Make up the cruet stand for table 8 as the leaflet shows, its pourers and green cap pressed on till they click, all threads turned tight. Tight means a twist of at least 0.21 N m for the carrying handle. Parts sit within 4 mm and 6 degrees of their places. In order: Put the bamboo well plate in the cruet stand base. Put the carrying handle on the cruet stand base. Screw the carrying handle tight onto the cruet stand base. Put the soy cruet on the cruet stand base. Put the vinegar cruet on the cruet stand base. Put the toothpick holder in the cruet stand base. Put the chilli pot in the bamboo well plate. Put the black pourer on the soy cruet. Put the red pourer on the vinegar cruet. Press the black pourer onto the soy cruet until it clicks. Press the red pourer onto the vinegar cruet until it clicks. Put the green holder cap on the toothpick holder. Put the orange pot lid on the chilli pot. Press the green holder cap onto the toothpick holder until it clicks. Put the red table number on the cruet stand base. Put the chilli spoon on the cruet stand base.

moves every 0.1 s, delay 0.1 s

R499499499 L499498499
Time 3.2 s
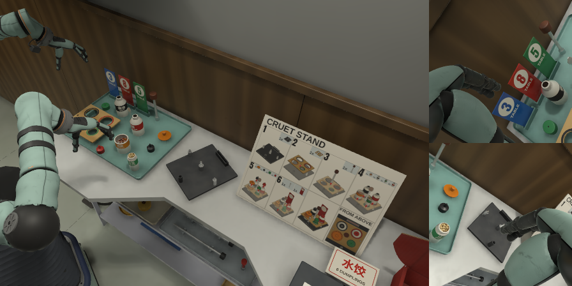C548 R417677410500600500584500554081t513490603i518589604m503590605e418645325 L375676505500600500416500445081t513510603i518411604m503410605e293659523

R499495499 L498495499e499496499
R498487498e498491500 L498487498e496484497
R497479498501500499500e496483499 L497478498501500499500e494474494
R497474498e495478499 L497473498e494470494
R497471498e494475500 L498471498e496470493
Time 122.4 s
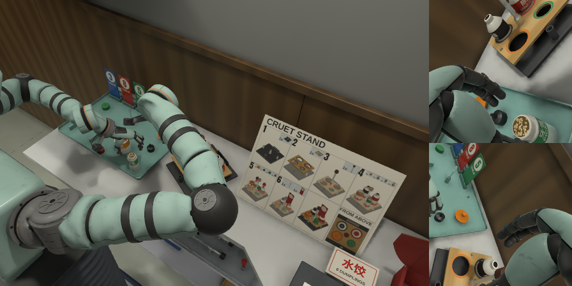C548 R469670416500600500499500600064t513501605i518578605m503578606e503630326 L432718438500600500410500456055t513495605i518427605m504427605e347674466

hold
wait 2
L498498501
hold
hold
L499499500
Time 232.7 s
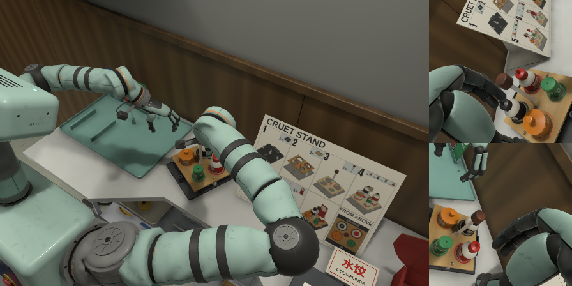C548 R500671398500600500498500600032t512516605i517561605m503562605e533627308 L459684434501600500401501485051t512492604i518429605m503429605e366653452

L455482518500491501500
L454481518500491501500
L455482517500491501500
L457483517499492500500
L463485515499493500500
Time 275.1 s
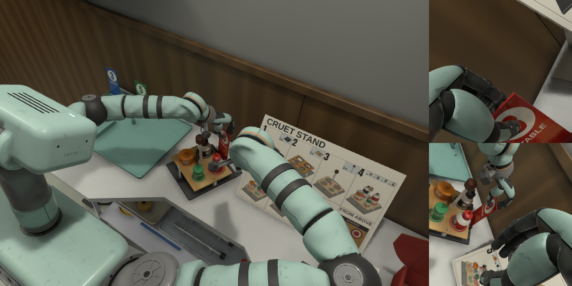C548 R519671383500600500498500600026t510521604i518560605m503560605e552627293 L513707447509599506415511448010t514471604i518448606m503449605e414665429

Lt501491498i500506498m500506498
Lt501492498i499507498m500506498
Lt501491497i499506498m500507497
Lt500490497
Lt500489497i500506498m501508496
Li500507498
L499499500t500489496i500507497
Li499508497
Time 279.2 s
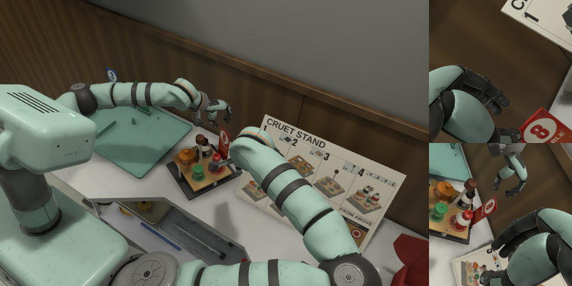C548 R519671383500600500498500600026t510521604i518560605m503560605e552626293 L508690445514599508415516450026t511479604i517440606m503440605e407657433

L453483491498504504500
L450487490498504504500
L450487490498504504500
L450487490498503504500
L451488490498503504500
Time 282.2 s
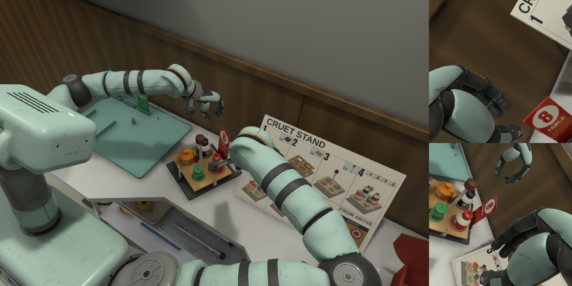C548 R519671383500600500498500600026t510521604i518560605m503560605e552626293 L505684446508600504414509450020t513477604i518444605m503445605e407652434

L512526502
L502523501
L498513500
hold
hold
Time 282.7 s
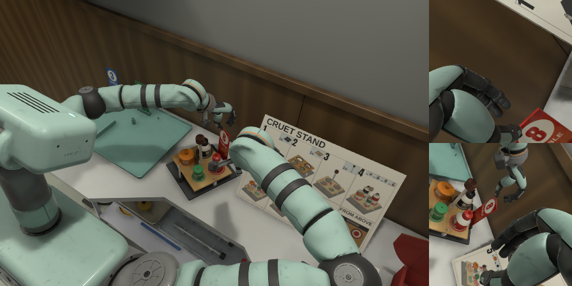C548 R519671383500600500498500600026t510521604i518560605m503560605e552626293 L512697447509599505415511449020t513477604i518444605m503445605e414659430

hold
L499505500501499499500
L499512500
L499516499
L499517499
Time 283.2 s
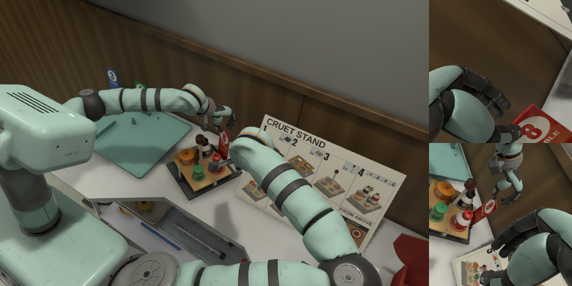C548 R519671383500600500498500600026t510521604i518560605m503560605e552626293 L513701447510599506415512448020t513477604i518444605m503445605e414661430

L499515499
L498511499
L498505499
hold
hold
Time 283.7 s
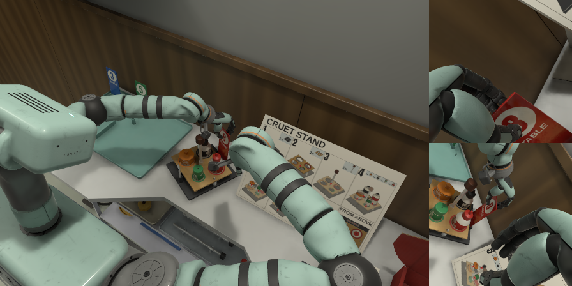C548 R519671383500600500498500600026t510521604i518560605m503560605e552626293 L513707447510599506415512448020t513477604i518444605m503445605e414665429

Lt500495500i500504500m500504500
Lt500492500i501504500m500505500
Lt501492499i501504500m500505499
Lt501491499i500505500m500506499
Lt502490498i500505500m500506499
Lt501491498i499506499m500506499
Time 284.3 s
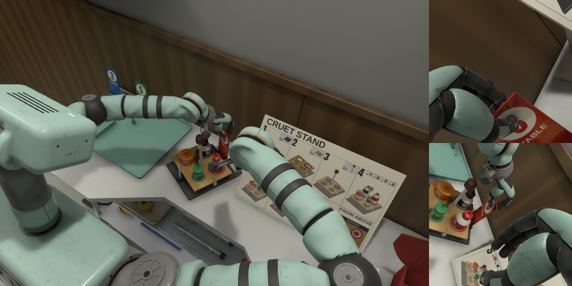C548 R519671383500600500498500600026t510521604i518560605m503560605e552626293 L513707447510599506415512448003t514467603i518450606m503452604e414665429

Lt501489497i499507498m501506498
Lt501488496i499508497m501507497
Lt501486494i500508497m501508496
Lt501484493i500508497
Lm500508496
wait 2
L498499499501500499500
L496499498
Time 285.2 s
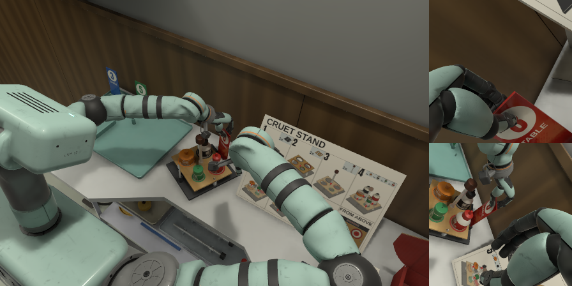C548 R519671383500600500498500600026t510521604i518560605m503560605e552626293 L513707447510599506415512448000t514464604i518453605m504453605e414665429

L496499498501500498500
L496499498
L496499498500500498500
L496499498501501497500
L496499497
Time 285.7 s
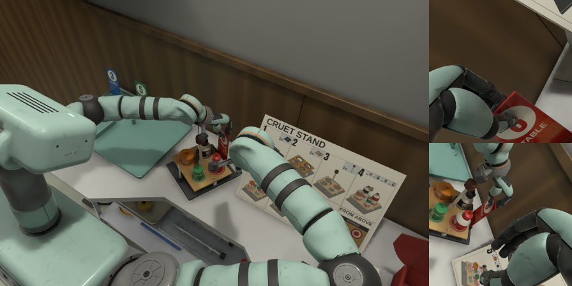C548 R519671383500600500498500600026t510521604i518560605m503560605e552626293 L512707446513599508416515448000t514464604i518453605m504453605e411666430

L496499498501500498500
hold
L499499499
hold
hold
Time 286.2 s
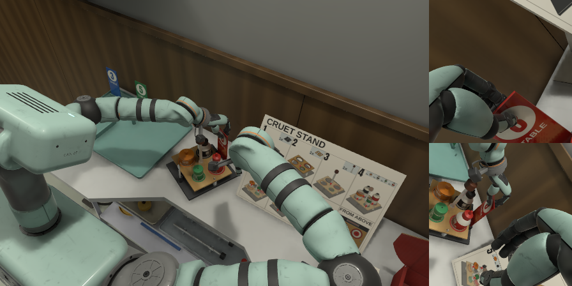C548 R519671383500600500498500600026t510521604i518560605m503560605e552626293 L511707446516598509416518449000t514464604i518453605m504453605e409667431

Lt498502500i500496500m500496500
Lt499506500i499496500
Lt500506500i499496500m501496500
Lt500507500i499496500m501496499
Lt498509501i500496500m500496500
Lt497510501i500496500m499495501
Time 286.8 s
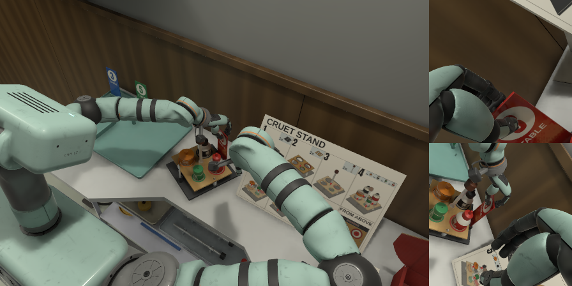C548 R519671383500600500498500600026t510521604i518560605m503560605e552626293 L511707446516598509416518449009t513470604i517448605m505449604e409667431

Lt497507500i500495500m499494501
Li500495500m499494501
Li500496500
hold
hold
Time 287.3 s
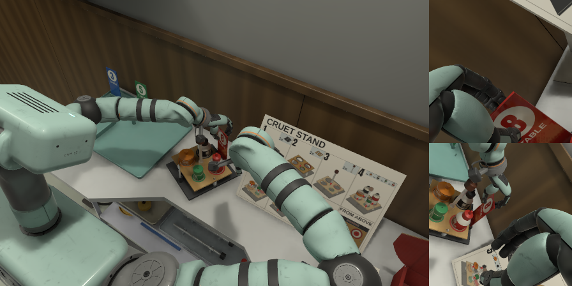C548 R519671383500600500498500600026t510521604i518560605m503560605e552626293 L511707446516598509416518449025t510479604i517441605m504440605e409667431

L498498499
hold
L499496500
L499487500
L498476499e501485503
L497466499e500479505
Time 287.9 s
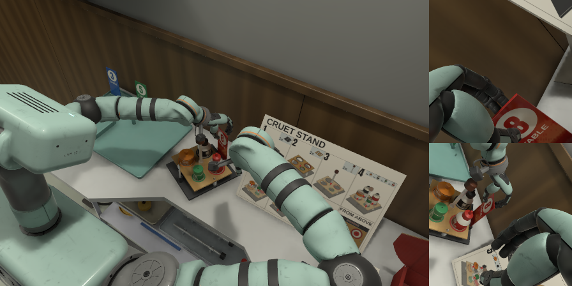C548 R519671383500600500498500600026t510521604i518560605m503560605e552626293 L511705446516598509416518449026t510479604i517441605m503440605e409666431

L494460498
L483461496499501501500
L470466494499502502500
L459476492498503503500
L453483491498504504500
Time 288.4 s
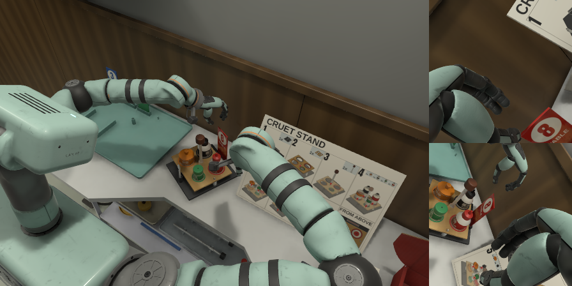C548 R519671383500600500498500600026t510521604i518560605m503560605e552627293 L504686444515599508415517450026t510479604i517441605m503440605e403655435

L451487490498504504500
L450487490498504504500
L451487490498503505500
L451488490497503505500
L451488490497504504500
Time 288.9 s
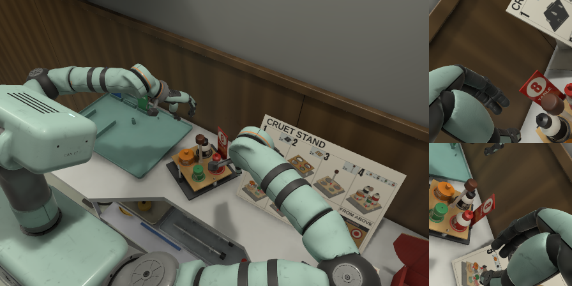C548 R518671383500600500498500600026t510521604i518560605m503560605e552627293 L478679439509599505411510456026t510479604i517441605m503440605e380648438

L451487490498504504500
L452487490498503504500
L455489491498503504500
L465491493498503504500
L476493494498502503500
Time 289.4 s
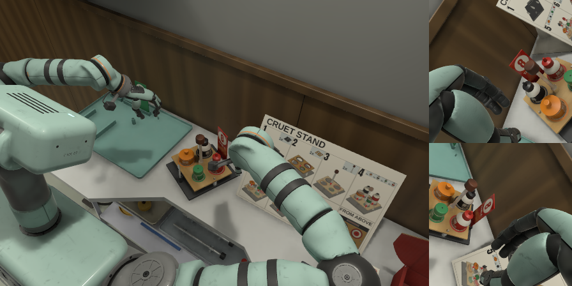C548 R518671383500600500498500600026t510521604i518560605m503560605e552627293 L452673434503600502408503461026t510479604i517441605m503440605e356640433

L488496496
L496498499
hold
hold
hold
